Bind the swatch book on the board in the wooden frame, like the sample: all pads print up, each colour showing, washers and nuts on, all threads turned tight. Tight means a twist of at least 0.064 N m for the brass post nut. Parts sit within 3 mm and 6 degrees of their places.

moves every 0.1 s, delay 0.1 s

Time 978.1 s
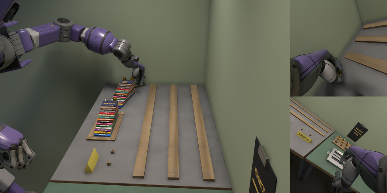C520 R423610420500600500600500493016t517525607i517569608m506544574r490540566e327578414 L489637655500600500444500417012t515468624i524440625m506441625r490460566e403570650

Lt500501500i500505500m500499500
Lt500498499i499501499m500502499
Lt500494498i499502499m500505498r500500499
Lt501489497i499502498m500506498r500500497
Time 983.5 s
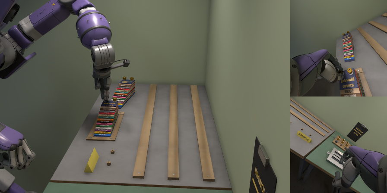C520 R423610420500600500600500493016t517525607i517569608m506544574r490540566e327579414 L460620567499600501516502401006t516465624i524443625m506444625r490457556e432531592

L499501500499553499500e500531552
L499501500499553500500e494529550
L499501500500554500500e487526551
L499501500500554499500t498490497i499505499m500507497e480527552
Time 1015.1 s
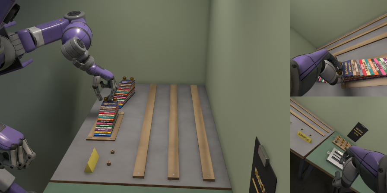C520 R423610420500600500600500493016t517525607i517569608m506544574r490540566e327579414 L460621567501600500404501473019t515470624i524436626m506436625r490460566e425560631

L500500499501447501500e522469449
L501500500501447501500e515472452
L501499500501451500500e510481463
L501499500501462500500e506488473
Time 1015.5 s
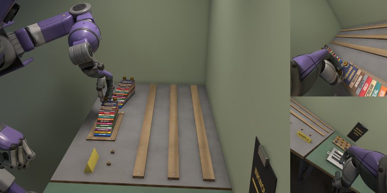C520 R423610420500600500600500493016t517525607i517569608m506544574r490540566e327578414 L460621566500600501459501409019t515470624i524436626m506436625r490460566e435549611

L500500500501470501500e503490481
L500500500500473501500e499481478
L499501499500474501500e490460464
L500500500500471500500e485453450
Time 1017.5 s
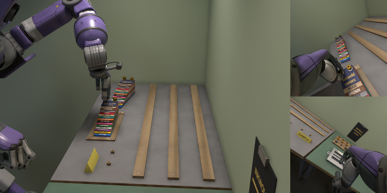C520 R423610420500600500600500493016t517525607i517569608m506544574r490540566e327578414 L460621567499600502490502401008t515465624i524440626m506442625r490460566e433536599

L500500500500550500500t501489496i498508497m500504498r500500497e490517542
L500500500500551500500r500500497e485520545
L500500500499550500500r500500497e479525551
L500500501499551500500r500500497
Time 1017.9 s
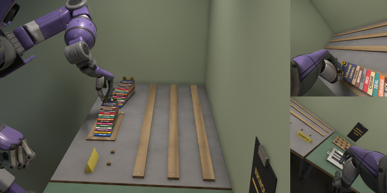C520 R423610420500600500600500493016t517525607i517569608m506544574r490540566e327578414 L460621567500600501425501433006t515464624i524442626m506443624r490460562e430545618

L499500500500551499500e465525552
L499499500500550499500r500499497e462529546
L500499501500550500500
L500500501500550500500
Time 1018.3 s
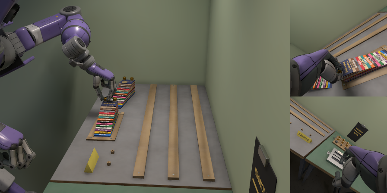C520 R423610420500600500600500493016t517525607i517569608m506544574r490540566e327579414 L460621567501600500400501502006t515464624i524442626m506443624r490460559e416557639

L500500500500547500500t499490497m500503499r500499498
L500500500499543500500
L500499499499539500500t496490497i499510497m501500500e494501503
L501499499499535500500t496493498i499508498m501498501r499498499
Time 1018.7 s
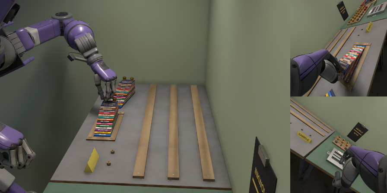C520 R423610420500600500600500493016t517525607i517569608m506544574r490540566e327579414 L460621567501600499423501564006t518464624i524440626m506446624r490458556e404563648

L500499499500526499500t498492498i499509498
L499500498500513500500t499491497i498509497
Lt499492498i498506498
L500500500i499504498m500501499r500501501
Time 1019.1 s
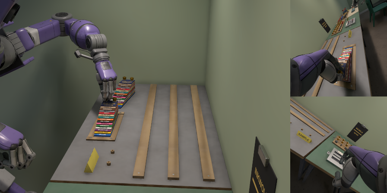C520 R423610420500600500600500493016t517525607i517569608m506544574r490540566e327578414 L460621567501600498451502587007t515465624i524443626m506443625r489456555e405563648

Lt499490497i499505498m500502499
hold
L500500500500497500500t500495498i499503499m500501500
L500500500500490500500t500501500i499500500m500500501r500499499
L499500500500480500500i500499500m500499500
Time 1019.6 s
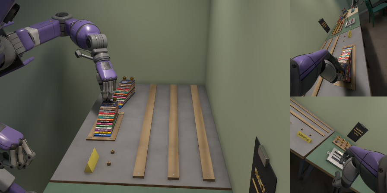C520 R423610420500600500600500493016t517525607i517569608m506544574r490540566e327578414 L460621567500600498450502587007t515465624i525443626m506443624r489457556e405563648

L499500499501470500500t500502500i500498500m500498500e500507501
L499500499501463500500t500502500i500498500m500497499e505512500
L500500500500456500500t500503500i500497500m500497500
L500500500500453500500t500504500i499495500m500495500r500502504
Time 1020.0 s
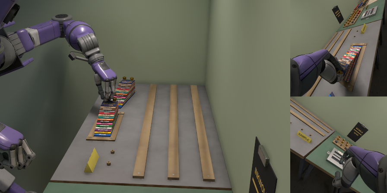C520 R423610420500600500600500493016t517525607i517569608m506544574r490540566e327579414 L460621567501600500420501560012t515467624i524440626m506440625r489456555e405566648

L501501500500450500500t500503500m500495501r500501505
L501502499500453500500t500501500i500498500m500495501r500501505
L500502499500458500500r500501506
L500501499501467500500m499498500e529486469
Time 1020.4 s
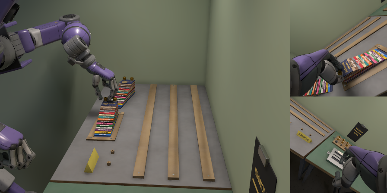C520 R423610420500600500600500493016t517525607i517569608m506544574r490540566e327578414 L460621567501600499400501497020t515471624i524436626m507435625r489458560e417564640

L500500500501482500500m500502500r501501504
L500499500501493500500r501501503
hold
hold
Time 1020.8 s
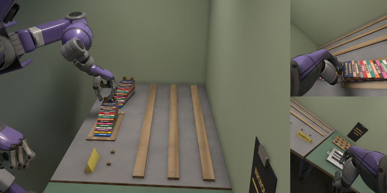C520 R423610420500600500600500493016t517525607i517569608m506544574r490540566e327578414 L460621567502600500406502466019t515470625i524437626m506435626r490459565e425560632

hold
L499501501t500495500i500506500m500506500
hold
L499501501t500495500i500507500m500506500
Lt500495500i499505500m500501500
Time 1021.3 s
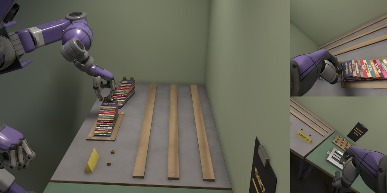C520 R423610420500600500600500493016t517525607i517569608m506544574r490540566e327578414 L460621567502600501406502466012t515467625i524440626m507439626r490460566e425560632

Lt501495498i499504498m499504498
Lt502484494i498509496m499509496r500500498
L499500500500503500500t503475489i497514494m499514493r500500497
L500500500500506500500t503472487i496516493m499514493
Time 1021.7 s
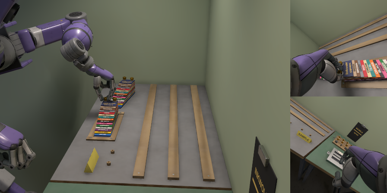C520 R423610420500600500600500493016t517525607i517569608m506544574r490540566e327578414 L460621567502600501406502466009t515465625i524442626m506441626r490460566e425561632

L500500500500507500500r500500497
L500499500500506500500i497517493r500500497
L500499500500506500500m500510495
L500499500500507500500t500474489i497518493r500500497
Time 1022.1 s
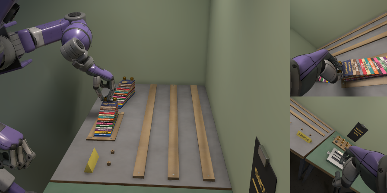C520 R423610420500600500600500493016t517525607i517569608m506544574r490540566e327578414 L459621567502600501403502474004t517463623i523441626m505445624r490460562e423561634

L500500501500507500500t502475488i495514494m501512494
L500500501500507500500m501512494r500499497
L500500501500507500500
L500500500499506500500
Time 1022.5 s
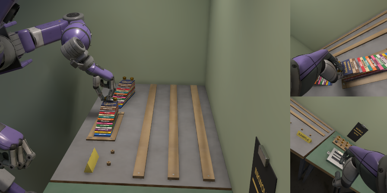C520 R423610420500600500600500493016t517525607i517569608m506544574r490540566e327578414 L459621567502600501401502484003t518461623i525443626m506444625r490460559e420562637

Lr499499498
L500500500500501500500
hold
hold
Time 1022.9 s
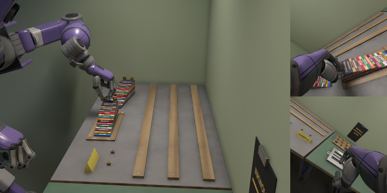C520 R423610420500600500600500493016t517525607i517569608m506544574r490540566e327578414 L459621567502600500401502489002t519461623i525442626m506444624r490458556e419563638

L501499500500503501500
L501499500500506501500
L500500500500506500500
L500500499500506500500
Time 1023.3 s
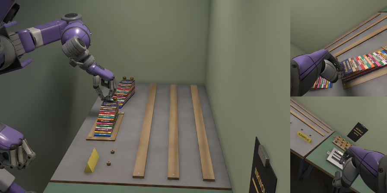C520 R423610420500600500600500493016t517525607i517569608m506544574r490540566e327578414 L459621567501600500400501494002t520461623i525442626m506445624r489458556e417563639

L500500499500507500500
L500500500500507500500
L500500500500506500500
L500499500500506500500e495498503
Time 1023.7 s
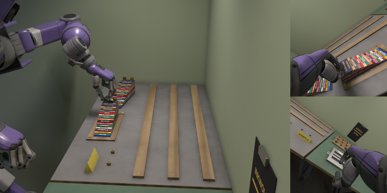C520 R423610420500600500600500493016t517525607i517569608m506544574r490540566e327578414 L459621567501600500400501502001t521461623i525442626m506446624r489458556e415564641

Lt497476489i496517493m500508495r500499500
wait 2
Lt498488495i497509497m500504498
Lt500501500i499500500m500500501r500501500
Li499499500m500499500
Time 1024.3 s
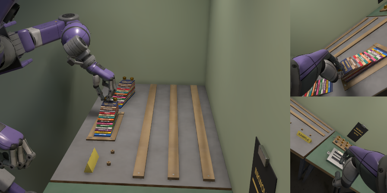C520 R423610420500600500600500493016t517525607i517569608m506544574r490540566e327578414 L459621567502600500400502508001t521460623i525441626m506446623r489457556e414563642

Lt500501500i500499500m500499500
Lt500501499i500498499m500498499
Lt500502500i500498500m500497500
Lt497506500i499496499m501492500r500501504
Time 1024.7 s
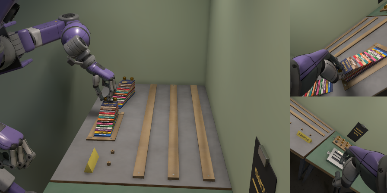C520 R423610420500600500600500493016t517525607i517569608m506544574r490540566e327578414 L459621567501600500400501508007t522463623i526438626m505445624r489458556e414563642

Lt495506501m501490501r500501505
Lt495505501i499499499m501491501r501501507
Lt496502501m500497501r500501506
L500501500500497500500i499501500
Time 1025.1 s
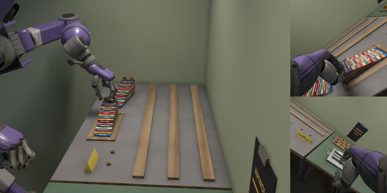C520 R423610420500600500600500493016t517525607i517569608m506544574r490540566e327578414 L459621567502600500400502508018t518469624i525435625m506436624r490459561e414563642

L501501500500492500500m500500501r500500503
L502501499500485500500
L501500499500478500500m500501501
L500500499500480500500m500501500
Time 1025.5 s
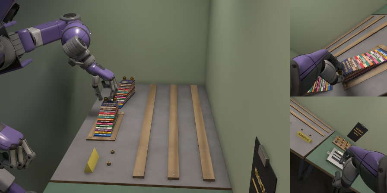C520 R423610420500600500600500493016t517525607i517569608m506544574r490540566e327578414 L460621567502600500400501497019t516470624i524436625m506435625r490460566e417563640

hold
hold
hold
hold
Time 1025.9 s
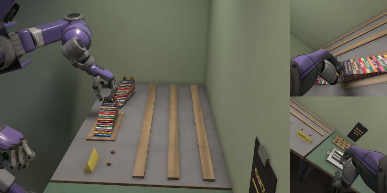C520 R423610420500600500600500493016t517525607i517569608m506544574r490540566e327578414 L460621567502600500402502479019t516470624i524436625m506436625r490460566e421562636

hold
Lt499495500i500504500m500505500
L500499500
Li500504500m500505500e500496498
Lt500495500i500505500m500505500
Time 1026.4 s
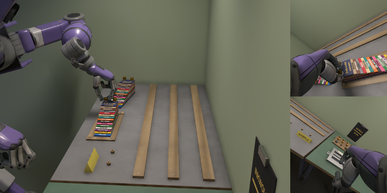C520 R423610420500600500600500493016t517525607i517569608m506544574r490540566e327578414 L460621567501600500402501479011t515466624i524439625m506440625r490460566e421562636

Lt501500500i500505500m500501500
Lt501495498i500502499m500503498
Lt502484494i498506497m500508496r500500498
Lt503474489i498511495m499512494r500500497
L500500499t502480493i498509497m499509496
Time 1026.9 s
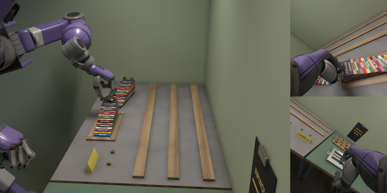C520 R423610420500600500600500493016t517525607i517569608m506544574r490540566e327578414 L460621567501600500402501479008t515465624i524441625m506442625r490460566e421561636

Li498510496r500500497
Lt504479492i497513495m500506497r500500497
Lt504476490i497514494m500508496
L500500499500501500500t505474488i497515494m500509496r500500497
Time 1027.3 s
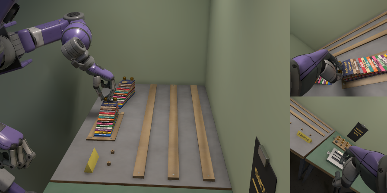C520 R423610420500600500600500493016t517525607i517569608m506544574r490540566e327578414 L460621567501600500402501479004t514463624i524440625m505445624r490459562e421561636

L500499499500503500500
L501499499500506500500t505474488i498517494r500499497
L501499499500507500500
L500500499500506500500
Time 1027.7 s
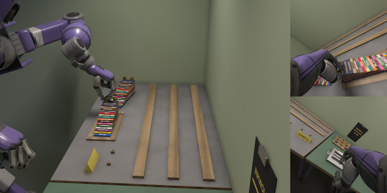C520 R423610420500600500600500493016t517525607i517569608m506544574r490540566e327578414 L460621567501600500401501484003t514462623i523440625m505446624r490459559e420562637

L500500499500506500500i496517493r500499498
L500500499500507500500i496514494m500510494
L500500499500507500500
L500500499500506500500
